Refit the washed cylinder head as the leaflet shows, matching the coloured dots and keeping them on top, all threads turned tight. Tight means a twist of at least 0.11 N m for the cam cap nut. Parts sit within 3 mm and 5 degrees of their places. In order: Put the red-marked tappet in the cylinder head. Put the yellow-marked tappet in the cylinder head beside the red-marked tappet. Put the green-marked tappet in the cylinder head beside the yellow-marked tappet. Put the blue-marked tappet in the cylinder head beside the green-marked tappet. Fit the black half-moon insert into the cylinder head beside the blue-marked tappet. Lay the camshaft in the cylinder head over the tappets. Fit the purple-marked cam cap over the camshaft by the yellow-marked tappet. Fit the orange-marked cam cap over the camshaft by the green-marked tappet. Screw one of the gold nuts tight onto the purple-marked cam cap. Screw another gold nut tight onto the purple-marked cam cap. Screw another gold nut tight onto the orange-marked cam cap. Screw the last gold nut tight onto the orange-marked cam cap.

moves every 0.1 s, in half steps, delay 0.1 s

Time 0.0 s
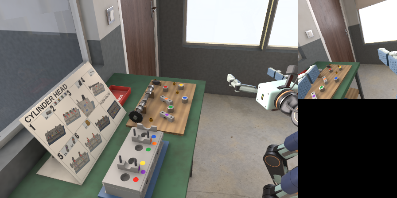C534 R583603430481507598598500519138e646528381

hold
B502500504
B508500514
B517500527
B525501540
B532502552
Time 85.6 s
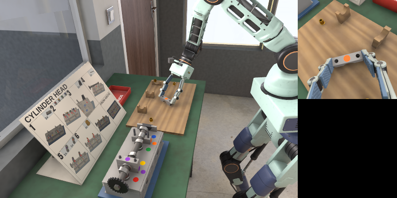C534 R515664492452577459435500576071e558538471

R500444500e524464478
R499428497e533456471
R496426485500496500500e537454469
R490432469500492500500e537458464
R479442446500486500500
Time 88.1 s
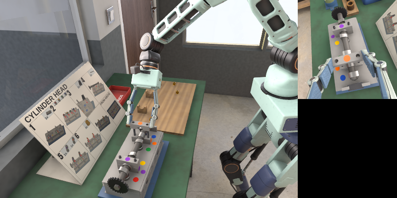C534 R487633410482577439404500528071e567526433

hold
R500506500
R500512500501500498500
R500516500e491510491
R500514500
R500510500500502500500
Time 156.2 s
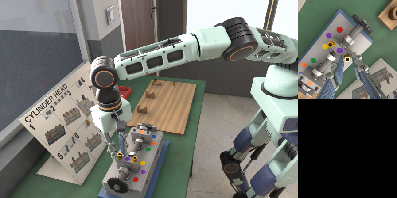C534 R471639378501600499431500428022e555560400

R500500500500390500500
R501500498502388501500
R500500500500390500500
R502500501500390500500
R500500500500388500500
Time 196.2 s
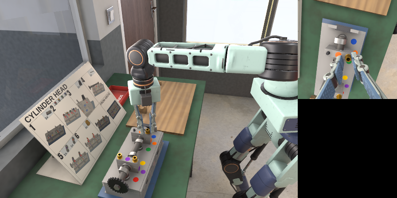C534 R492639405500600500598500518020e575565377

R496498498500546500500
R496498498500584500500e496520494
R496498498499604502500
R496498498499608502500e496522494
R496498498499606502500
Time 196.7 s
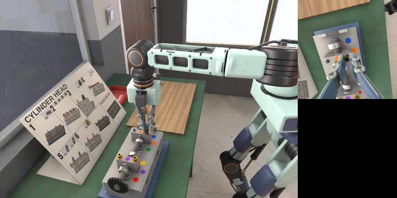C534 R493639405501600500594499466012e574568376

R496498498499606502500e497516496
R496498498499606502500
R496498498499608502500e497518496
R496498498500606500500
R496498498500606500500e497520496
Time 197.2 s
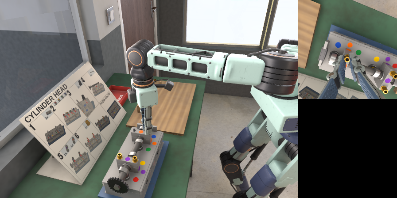C534 R493639406501600500523500403012e574573375

R496498498499606502500
R496498498499606502500e499514497
R497498496502606501500
R497498496502606501500e499512497
R497498496499606502500e499514497
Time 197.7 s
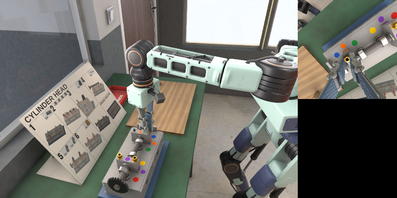C534 R493639406502600500431501427012e573576374

R497498496499606502500
R495498496499606502500e498510499
R495498496499606502500
R495498496499606502500e498508499
R495498496499606502500e499514497
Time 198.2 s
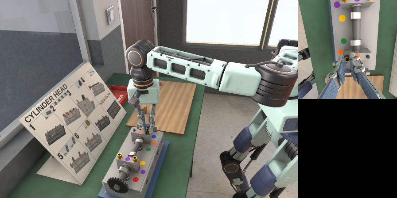C534 R493639406502600500401502517012e572579374

R495498496499606502500
R495498496499606502500e501508498
R495498496499608502500
R495498497499606502500e501510498
R495498497499606502500
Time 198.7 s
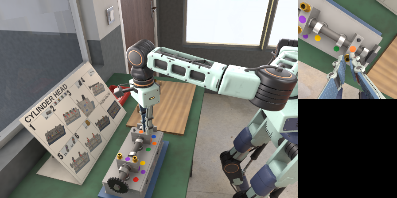C534 R493639406501600499460501592012e572582374

R495498497499600502500e501510498
R495498497499562502500
R495496497501524503500
hold
hold
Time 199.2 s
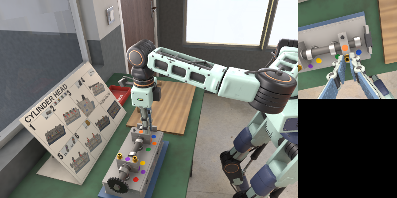C534 R493639406501600499526500597012e572584374

R495496497499500502510
R495496497499490502500
R496498498500454500500
R500502500500414500500e499494502
R500500500500396500500e499496502
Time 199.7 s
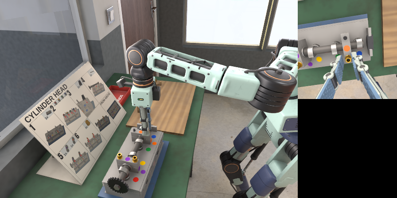C534 R492639405501600499510501599022e572582374

R500500500502392501500e503496499
R500500500502390501500e503494499
R500500500500388500500e502490501
R500500500500390500500e499488502
R500500500500388500500e502490501
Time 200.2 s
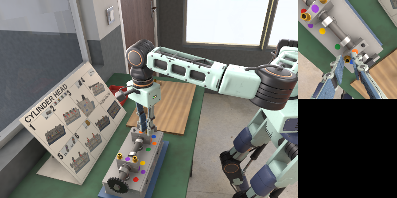C534 R492639405501600499421501561022e572581374

R501500498500388500500e503496499
R500500500500388500500
R500500500500390500500e502488501
R500500500500390500500
R500500500500390500500e501488503
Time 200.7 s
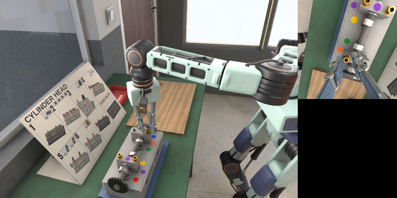C534 R492639405501600499408501462022e573578374

R500500500500390500500e502494501
R500500500502390501500
R500500500502388501500e504486500
R502500501500390500500
R500500500500390500500e501486503
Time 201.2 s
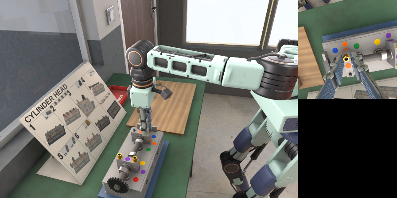C534 R492639405501600500487500401022e573575374

R500498500500390500500
R500500500502398501500e501488503
R500500500500434500500
R500500500500474500478
hold
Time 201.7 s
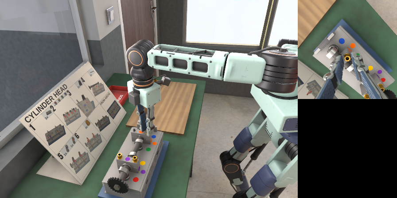C534 R492639405501600500570499428022e574571375

R502500501500510500500
R499500502502544501500e500514496
R499500502500580500500
R500500500500598500500e497518496
R500500500500602500500
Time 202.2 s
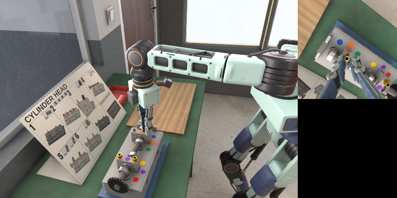C534 R492639405501600500547500412012e574572375

R500500500500598500500e496514498
R501500498500598500500
R501500498500598500500e496514498
R500500496498600499500
R500500496498600499500e498512499
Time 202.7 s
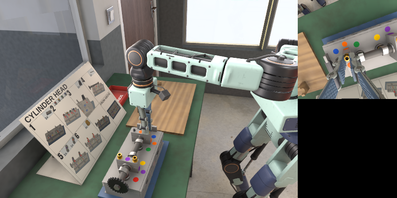C534 R492639406501600500455501411012e573576374

R500500496498598499500
R499500493500598500500e498512499
R499500493499598502500
R497500492497598501500e498508499
R497500492497600501500
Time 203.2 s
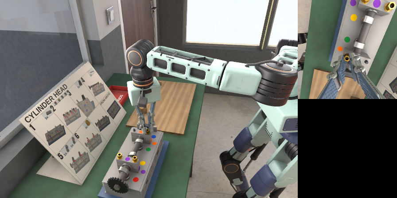C534 R493639406502600500401502484012e573579374

R495500491499598502500e498508499
R494500493499600502500e498512499
R493500492499600502500e501510498
R493500492498592504500e501504498
R492500494498556504500e501506498
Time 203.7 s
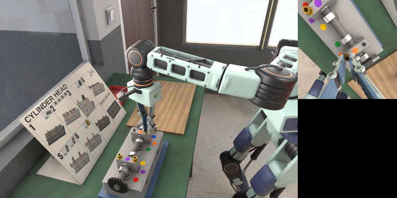C534 R493639406502600500429502571012e572581374

R492500494498520504500e501504498
hold
hold
R492500494499500502510
hold
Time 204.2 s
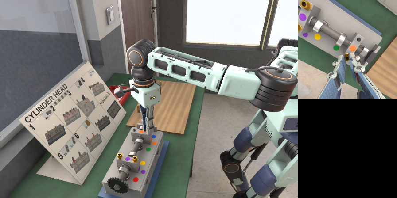C534 R493639406502600500449501586012e572582374

R495500497
hold
hold
hold
R500484500e503474504
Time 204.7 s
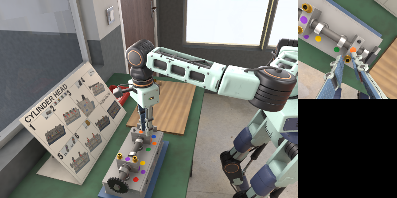C534 R492639405501600499449501586022e572582374

R501464503e506456505
R500450513499494502500e499454511
R502448529500486500505e493464514
R503460559500464500500e484470521
R504476586500440500500e477474527
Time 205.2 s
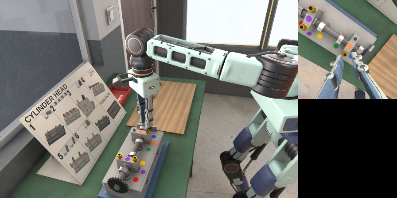C534 R493630408501600499445501583022e572573376

R505494597500428500500e472478531
R506504600503424499500e469480534
R506508600503424499500e468484536
R504508599502422501500e466482539
R506510600500422500500e466482544
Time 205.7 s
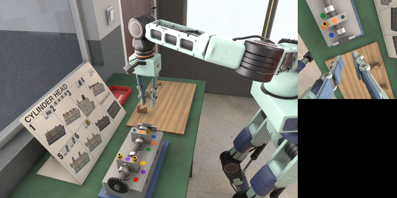C534 R494627434501600499406501533027e564567385

R506510600502422501500e466480548
R506510600502422501500e467482551
R505510597503422499500e466484555
R505510597503422499500e467486557
R504510599502420501500e468484563
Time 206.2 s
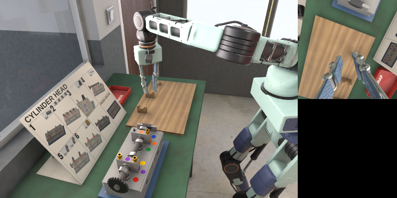C534 R495630461501600499408500461027e555562399

R505510597502422501500e471484566
R507510598503424499500e472488569
R504510599502422501500e472490573
R504510599502422501500e476490575
R507512598500422500500e479492578
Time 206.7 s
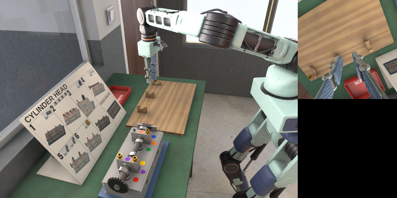C534 R497633489501600500458500409027e547558418

R505512597500422500500e482496580
R505514597502422501500e486498582
R505518597502422501500e488504583
R505524597502422501500e490512583
R506530596502422501500
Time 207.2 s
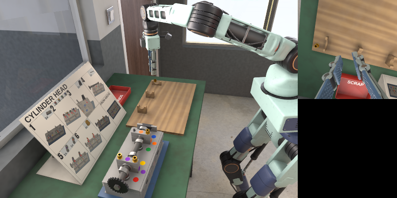C534 R498637516501600500531499405027e542557441

R504536590502424501500
R504544586502424501500
R504556568502440501500e497534563
R502560547502458501500e494538541
R500548524502478501500
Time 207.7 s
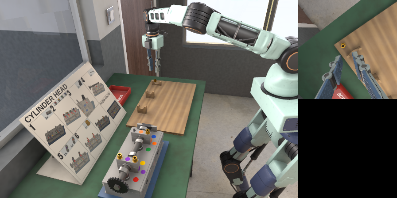C534 R500648540500600500584500445027e542564464

R499530511502492501500
R499514502
hold
hold
R500500500
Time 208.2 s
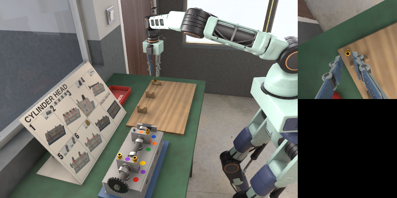C534 R500656543500600500589500455027e541568468

R500502500
R500512500
R502522501500498500500
R502532501
R503538499
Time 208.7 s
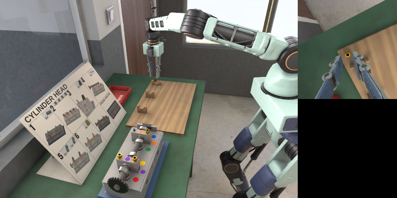C534 R500659543500600500590500455027e541569468

R501532498
R500520500
hold
hold
R500500500500500500473
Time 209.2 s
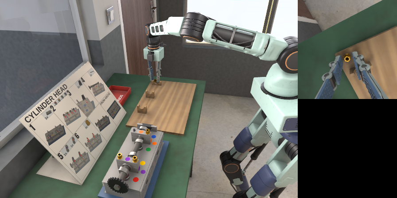C534 R500665543500600500589500455027e540571468

hold
hold
hold
hold
hold
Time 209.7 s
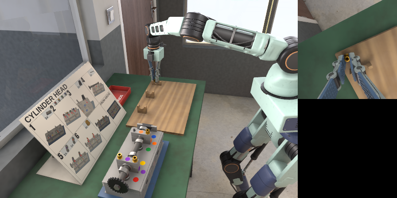C534 R500665543500600500589500455012e540571468

hold
hold
R500484500e500498496
R500464500
R499438497500498500500
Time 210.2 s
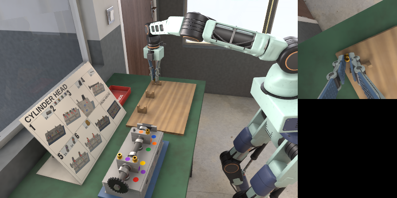C534 R500663543500600500589500455012e540571468

R498422490500494500500
R496420467500486500500e508454468
R493430444500478500500e507456448
R489444424499470497500
R487454414499464497500
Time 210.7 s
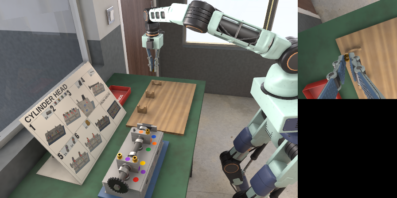C534 R499644534499600501595501467012e542560461

R486464407498464499500e516458428
R486472403500464500500e517464426
R487478401501464498500e520468430
R485482400499464497500e522472435
R485484400498464499500e524474440
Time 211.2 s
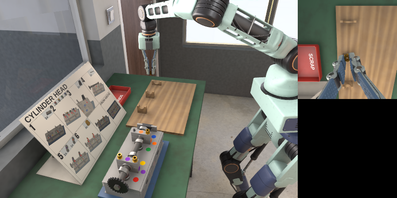C534 R495635508499600501600500502012e547549441

R485486400498462499500e525476441
R485488400498464499500e528478445
R485490400498464499500e528480449
R485490400500464500500e529482452
R485488400500464500500e528484454
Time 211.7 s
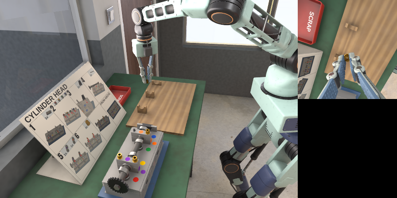C534 R491632481499600500593500536012e554542425

R485488400498464499500e528486458
R487490401498464499500e526488464
R485490400498464499500e525492465
R485488400500464500500
R484488402500464500500e525482485
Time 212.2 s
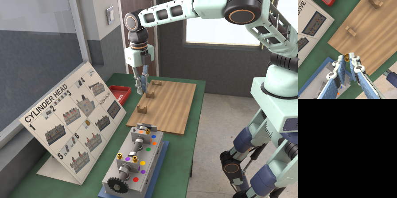C534 R487628453500600500575500566012e561539413

R485490400498464499500e522478499
R485490400497464501500e518482500
R485492400499464502500e513492491
R485496400500464500500e507498494
R486506403500466500500
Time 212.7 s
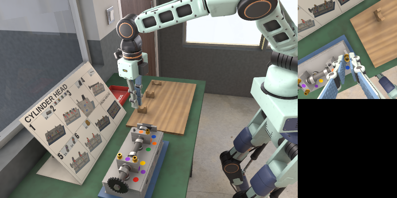C534 R483626426499600500549500587012e567535410

R487520419497476501500
R491534438497486501500
R495534469500492500500
R498528490500498500500
R500516500
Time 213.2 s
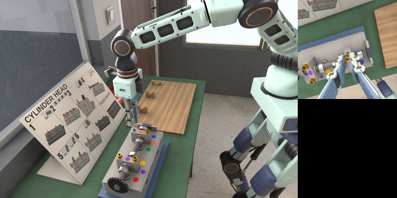C534 R480632409500600500533500594012e565539406

hold
hold
hold
R502508501
R504518502
R502522501e494500508
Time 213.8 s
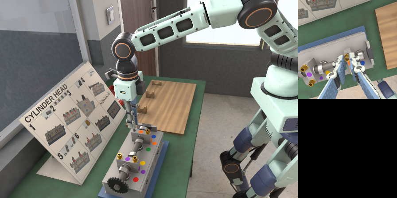C534 R480634409499600499534501594012e565539406

R500518500e492500512
hold
R501504498498500499500
hold
hold
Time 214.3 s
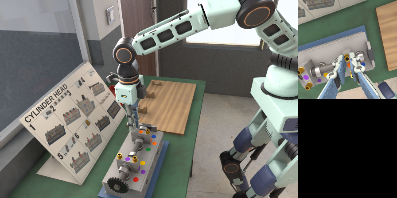C534 R481637409500600499534501594012e564540408

R501504498498546499500
R501504498498592499500
R500504500498608499500e503518470
R500502500500608500500
R500502500500610500500
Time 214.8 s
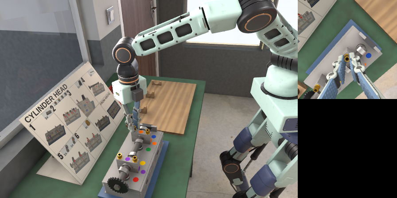C534 R481638409500600499583501556012e565542404

R500502500498610499500e500522476
R502502501499610497500
R502502501501608498500
R502502501501608498500e500524476
R502502501501608498500
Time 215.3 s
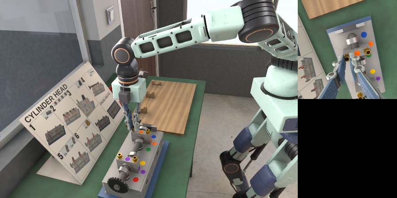C534 R480638409499600500591500458012e565546398

R502500501501608498500e501524478
R504500502498608499500
R504500502498608499500e500524482
R503500499498608499500
R503500499499608497500
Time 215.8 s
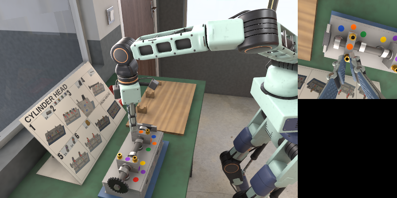C534 R480638409500600500512500401012e565553393

R503500499499608497500e498524486
R503500499498608499500
R504500497498608499500e501524485
R502498496498608499500
R502498496498608499500
